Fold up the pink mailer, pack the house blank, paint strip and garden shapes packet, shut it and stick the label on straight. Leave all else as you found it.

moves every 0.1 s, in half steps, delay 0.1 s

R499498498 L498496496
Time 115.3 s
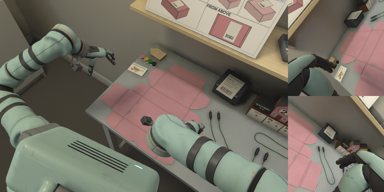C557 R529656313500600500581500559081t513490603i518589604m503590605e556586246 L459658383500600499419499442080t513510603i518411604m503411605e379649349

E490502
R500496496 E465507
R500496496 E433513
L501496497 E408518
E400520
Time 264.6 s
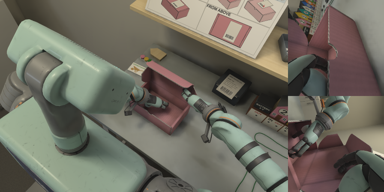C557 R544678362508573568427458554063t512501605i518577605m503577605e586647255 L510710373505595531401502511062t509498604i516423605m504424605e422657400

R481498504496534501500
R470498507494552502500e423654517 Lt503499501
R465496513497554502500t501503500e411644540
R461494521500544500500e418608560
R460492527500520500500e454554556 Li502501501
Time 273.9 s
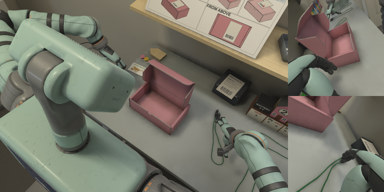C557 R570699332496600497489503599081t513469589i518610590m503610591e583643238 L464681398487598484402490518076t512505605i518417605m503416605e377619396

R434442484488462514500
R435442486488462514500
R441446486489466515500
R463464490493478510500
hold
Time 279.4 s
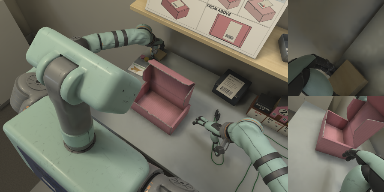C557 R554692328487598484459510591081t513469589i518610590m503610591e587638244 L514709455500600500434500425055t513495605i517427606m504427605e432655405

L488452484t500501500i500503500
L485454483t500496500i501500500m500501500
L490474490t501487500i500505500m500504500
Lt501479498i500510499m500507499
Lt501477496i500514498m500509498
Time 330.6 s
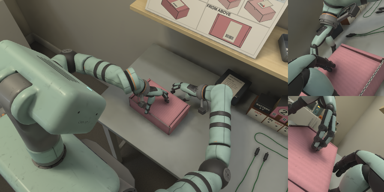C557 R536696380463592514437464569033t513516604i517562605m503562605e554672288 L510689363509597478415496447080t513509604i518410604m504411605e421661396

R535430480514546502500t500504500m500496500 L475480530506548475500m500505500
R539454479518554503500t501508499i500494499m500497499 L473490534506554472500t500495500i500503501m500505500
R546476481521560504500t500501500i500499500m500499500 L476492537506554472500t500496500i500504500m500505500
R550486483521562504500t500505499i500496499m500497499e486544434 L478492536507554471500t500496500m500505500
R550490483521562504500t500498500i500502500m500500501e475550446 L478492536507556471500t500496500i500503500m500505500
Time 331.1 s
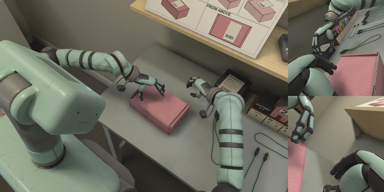C557 R548683376476587543476452584022t513522604i517556605m503558605e557678268 L505685372521595476402519491070t513501605i518417606m504419605e401662397

R553496483521562504500e460556460 L479492537507554471500t500496500i500504500m500505500
R556504486522562502500e437568479 L479492537507554471500t500496500i500505500m500505500
R561516490522562502500e413576500 L478492536507554471500t500496500m500505500
R565526492521562504500m500500499e394576521 L479492535507556471500t500496500i500504500m500505500
R567530490521564504500 L479492535507556471500t500496500i500504500m500505500
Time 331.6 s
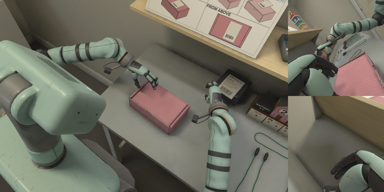C557 R565684374505575566525435572024t513521604i517558605m503558606e539696263 L499683383532589468419544540058t513495605i518423605m504427605e398666395

R562530491518560503500e386550550 L481492531506552472500i500504500m500505500
R536522494508538501500e432524537 L488494517503532482500t500497500i500504500m500505500
L495496504503512495500t500497500i500504500m500505500
R500502497500504500500 L499496496t500497500i500505500m500505500
Lt500496500i500505500m500505500
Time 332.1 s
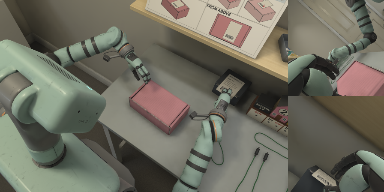C557 R577689373527568568548429552024t513521604i517558605m503557605e524703269 L496682388536585461443553563046t513491605i518429605m504434605e403667395

L500496497500500500500t500496500i500505500m500505500
Lt500496500i500505500m500505500
R498498501 Lt500496500i500505500m500505500
R498498501 Lt500496500i500505500m500505500
Lt500495500i500505500m500505500
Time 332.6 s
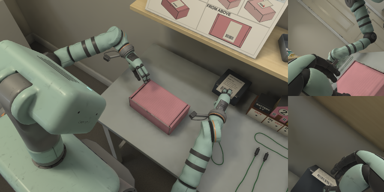C557 R577689373527568568548429552024t513521604i517558605m503557605e523703270 L496682388536585461443553563033t513485605i518437605m504442605e403667395

Lt500495500i500506500m500505500
Lt500495500i500506500m500505500
Lt500495500i500506500m500505500
Lt500495500i500506500m500505500
Lt500494500i500506500m500505500
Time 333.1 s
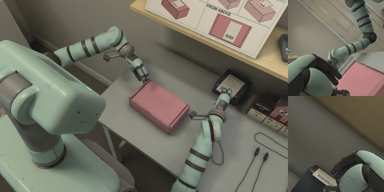C557 R577689373527568568548429552024t513521604i517558605m503557605e523703270 L496682388536585461443553563018t513479605i518445606m504449605e403667395

Lt499495500i500506500m500505500
Lt499494500i500506500m500505500
Lt500494500i500506500m500505500
Lt500494500i500507500
R505504506 Lt500494500
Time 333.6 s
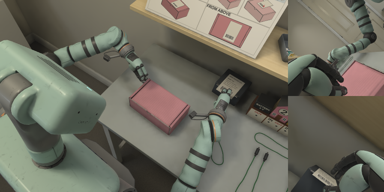C557 R577689373527568568548429552024t513521604i517558605m503557605e523703270 L496682388536585461443553563002t513470605i518454606m504457606e403667395

R518512519e526486507 Lt500494500
R524516527e534482514 Lt500494498i500505498m500502499
R525516528e525484521 Lt502484493i499511495m500505497
R524512527e518484526 Lt502485494i499510496
R522504524i500501500e517484525 Lt501490497i499506498m500503499
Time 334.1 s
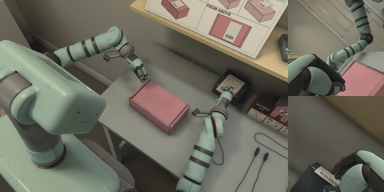C557 R582693380527568568548429552024t513521604i517558605m503557605e529699274 L496682388536585461443553563000t512464604i518459605m504459605e403667395

R514496514t500504500i500496500m500496500e512488518 Lt501497499i499503499m500501500
Re507494509 Lt501498499i500502499
R499492498m500496500 Lt501499499i500501500m500500499
R496490495t500503500i500496500m500496500
R496490495t500503500i500496500m500496500 Lt501496499i500501500
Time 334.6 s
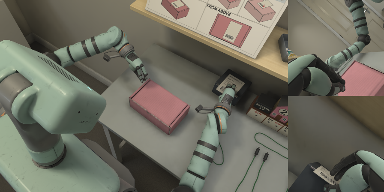C557 R585693382527568568548429552017t513524604i517554605m504553605e531698276 L496682388536585461443553563000t512466604i518459605m504459605e403667395

R496492495i500496500m500496500 Lt501496498m500501500
R498492497t499503500i500496500m500496500
R500492497t499503500i500496500m500496500 Lm500501500
Rt500503500i500496500m500495500
Rt500503500i500495500m500495500
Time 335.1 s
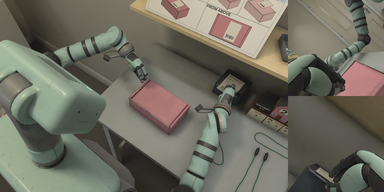C557 R584692382527568568548429552007t513529604i517548605m504547605e531698276 L496682388536585461443553563000t512466604i518458605m504459605e403667395

Rt500503500i500495500m500495500
Rt500504500i500495500m500500499
R499498498m500500499
Rt500501499i500498499m500497499
Rt501506498i500495498m500495499
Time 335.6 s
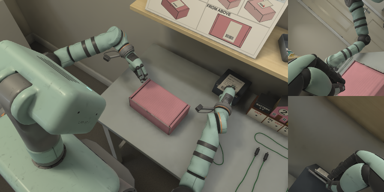C557 R584692382527568568548429552001t513531605i518543606m503546605e531698276 L496682388536585461443553563000t512466604i518458605m504459605e403667395

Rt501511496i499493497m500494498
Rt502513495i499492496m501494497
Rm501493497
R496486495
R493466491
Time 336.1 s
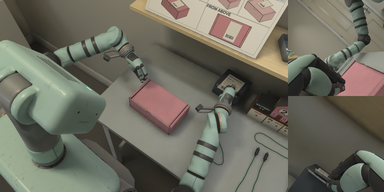C557 R584691382527568568548429552000t513533603i517542605m504545606e531698276 L496682388536585461443553563000t512466604i518458605m504459605e403667395

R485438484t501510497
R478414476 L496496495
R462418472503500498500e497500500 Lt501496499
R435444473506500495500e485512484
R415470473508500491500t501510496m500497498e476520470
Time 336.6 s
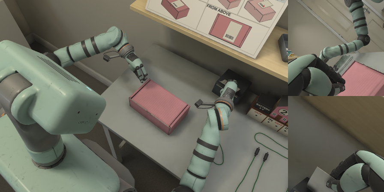C557 R577674377528567569547428551000t513533604i517542604m504542605e530699274 L496682388536585461443553563000t512466604i518458605m504459605e403667395

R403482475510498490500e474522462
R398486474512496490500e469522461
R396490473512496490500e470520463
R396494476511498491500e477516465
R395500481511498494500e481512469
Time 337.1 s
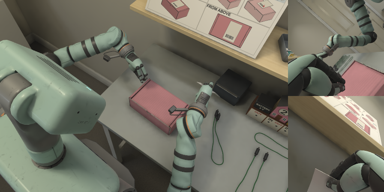C557 R551670370533557575540419544000t513533604i517542604m504542605e522705264 L496682388536585461443553563000t512466604i518458605m504459605e403667395

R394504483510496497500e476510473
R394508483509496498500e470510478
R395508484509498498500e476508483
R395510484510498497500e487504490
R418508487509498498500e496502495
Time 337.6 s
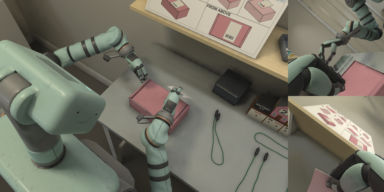C557 R522671365534549580537415537000t513533604i517542604m504542605e515707258 L496682388536585461443553563000t512466604i518458605m504459605e403667395

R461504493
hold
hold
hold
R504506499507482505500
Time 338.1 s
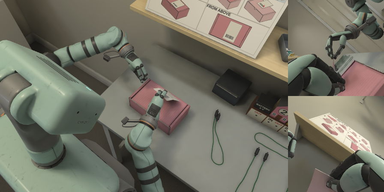C557 R515672364533547582536413535000t513533604i517542604m504542605e514707258 L496682388536585461443553563000t512466604i518458605m504459605e403667395

R506518495510468510500 L503498495
R494540479506478508500m500498499 L529502482t501495500i499503499
R478556469e485504446 L555506469
R479548473 L562508463t501495499
R488532484 L562508463t501497499i500502499
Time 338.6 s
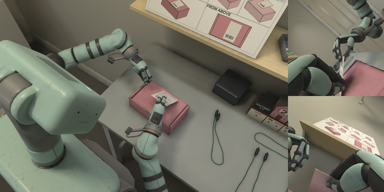C557 R512682360518544588535414536000t513533604i517542604m504542605e518707245 L504683384536585460443553563000t512465605i518458605m503459605e411669394

R491524492 L562508463t501498499
R495522494 L561510464
R495520494 L552524463
R495518494 L541538465t501496498
R496508495 L522536477
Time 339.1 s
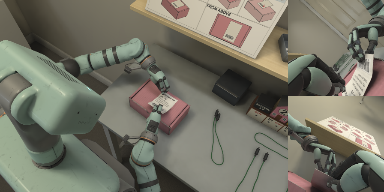C557 R510689358518544588535414536000t513533604i517542604m504542605e514707241 L520689374535585460444553563000t512467605i518460605m504459605e425672389

Rt500508497i500495498m500498499 L508526491500500500500
Rt500503499i500498499m500499499 L500514497
R499496498t500499500i500501500m500501500 Lt501493498i500503499m500502499
R502496499t501499500i500502500m500501500 Lt502489496i500507497m500504498
R502496499t501498500i500502500m500502500 Lt502490496
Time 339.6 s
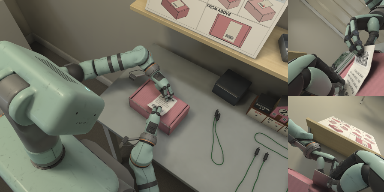C557 R510690358518544588535414536000t512532604i517542605m504543605e514707241 L522693373536585460444553563000t511463603i518459605m503459605e426674387

Rt500497500i500503500m500503500 Lt501491496i499506497
Rt500493500i500508500m500508500
Rt500492500m500508500 Lt501497499i499502499m501505499
Rt500492501i500507501 Lt501499499i499501499m501504499
Rt500494501
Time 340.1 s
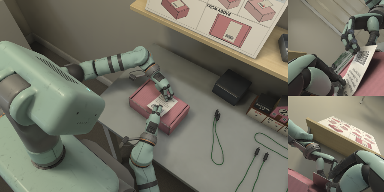C557 R510690358518544588535414536013t512525604i517550604m504551605e514707241 L522693373536585460444553563000t511462602i519462604m503459605e426674387

Rt501496501 Lt501497500
Ri501501500 Li499502499
Rt501499500 Lt502496500
Lt502497500i498501500m500501499
Rt501500499 Lt502498500
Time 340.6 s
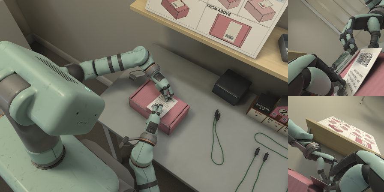C557 R510690358518544588535414536020t512520605i518553605m504553605e514707241 L522693373536585460444553563000t511461603i519460605m503458606e426674387

R491498489t501501500
R481500477t501501500 Lt502496499i499505498m500503498
R474496467t502501500e490498475
R474492467
R483488478t500502500 Lm501504498
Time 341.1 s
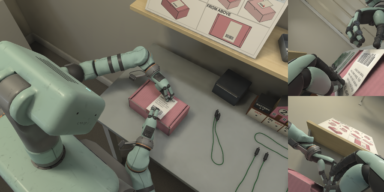C557 R505689352518544588535414536018t513522604i518553605m504553605e512707236 L522693372536585460444553563000t510460603i517459605m503457606e426674387

R493486491i500499500m500499500 Lt503496498i500505498
R506484508486506496500t499505500i500496500m500496500 Lt503495498
R519486523468512489500 Lt503493497i499507497m501505497
R522488528460516486500t500505500i500495500m500496500
R522490528458514485500t500504500i500495500m500496500e499506575
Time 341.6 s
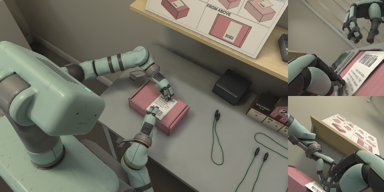C557 R508687355528558576533419549009t513527604i518549605m504549605e510708244 L522694373536585460444553563000t511460602i518461604m504457606e426674387

R527498527461498493500t500504500i500495500m500496500e527496563 Lt503491497i499507497m500506497
R532508528467478501500t500504500i500495500m500496500e564486541 Lt504489496i499508497m500507497
R535514528472468507500t500504500i500495500m500496500e591474530 Lt504491497m500509497
R534516527475464510500t500504500m500496500 Lt503497499i499504498m501507498
R526522520482474509500t500504500 Lt503498499i499503499m501506498
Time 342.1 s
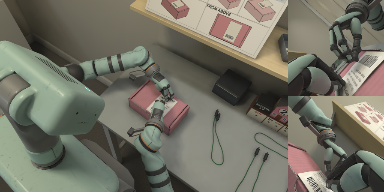C557 R516690363516579560519438576000t513533605i518543606m504543605e528703256 L522693372536585460444553563000t510460603i518461604m503458606e426674387

R512526511t500503499i499497499m500499500 Lt503498499
R493520498t501513495i498491496m500496498 L501502502
R482514487t503521489i497482491m500492495 L505502506
R475508482t506528483i497474486m501488493 L509502511
R475506479t505523487i498477488m502489494 L513502513
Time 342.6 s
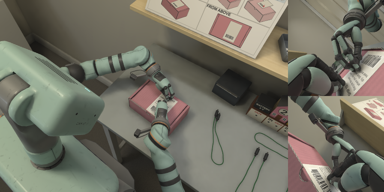C557 R515694362513581558517441579000t511543601i518538604m502543605e529702254 L524693374536585460444553563000t510461603i518461605m503458606e428673387

R474506477t505516491i498485492m502490495 L513502513
R471506477t504510495i498490495m503492496 L512502511
R479506483t504505498i499493497m503494498 L507502509
Rt503500500i499497498m503496498
Rt502497501i499498499m501496498
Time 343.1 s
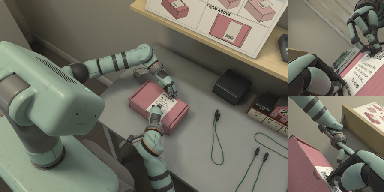C557 R510694357513580558517441579000t511542602i518538604m503544606e525704251 L526693376536585460444553563000t511460603i518460605m503458606e431672387

hold
Rt503497502i500499500m500497499
Rt503500501i500498499m501496499
R499496498t503499501i500499500m501497499 L498496501t503499500i500502499m500504498
R500478497t503490502i500507502m500505500 L495478504t502507501i500493501m500495499
R511456494500490500500t502479503i501520503m500512500e540484514 L483454508500498500500t502519502i501483503m500486501
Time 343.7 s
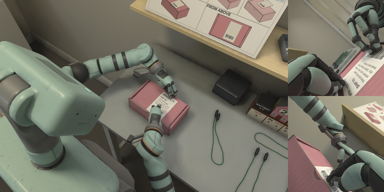C557 R510694357512581557517441579000t511541602i518539604m503543606e525704251 L526693376535585460443553563000t510462603i518461604m503458606e431672387

R528440490497470500500t502476502i501521501m500516500e607446506 L459434510503496500500t502523501i502476501m499480500
R549438478496460498500t502480502i500519500m500516500 L436434513501496502500i501479500m500485499
R571448464497468500500 L415454519500496500500i500488498m500490499
R582462455497478500500t500495500i499505499 L402476522t501504500
R585466453499484498500 L396482524i499498499
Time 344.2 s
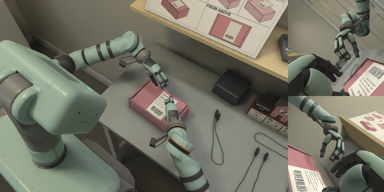C557 R526679350498582557494443582034t513516605i518563606m503563606e555682243 L508679381537585463441552561035t512485604i518437606m503437605e412668394

R573472460500488500500 L398484526498500501500
R538486477 L399484527
R511496494 L413486523
L453492512
hold
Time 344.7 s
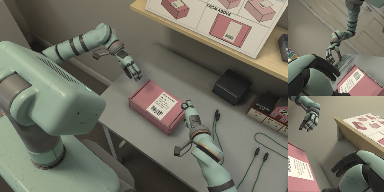C557 R535676345495582556490443582036t513515605i518563605m503564606e563668233 L486676387537585463440552561036t513485604i518436605m503436605e392666394

L499498498
hold
hold
hold
R496496498 L496498501
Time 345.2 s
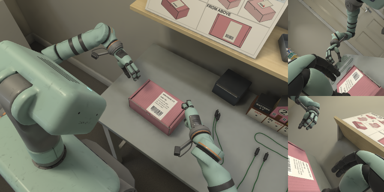C557 R535676345495582556490443582036t513515605i518563605m503564606e562668233 L486676387536585462441552561036t513485604i518436605m503436605e392666394

hold
R498496497
hold
hold
R499498498
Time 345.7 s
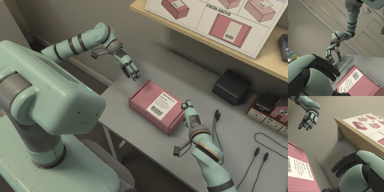C557 R535676345495582556490443582036t513515605i518563605m503564606e562668233 L485676387536585462441552561036t513485604i518436605m503436605e392666394

hold
hold
hold
hold
hold
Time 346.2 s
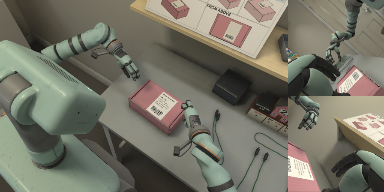C557 R535676345495583556490444582036t513515605i518563605m503564606e562668233 L485676387536585462441552561036t513485604i518436605m503436605e392666394

done
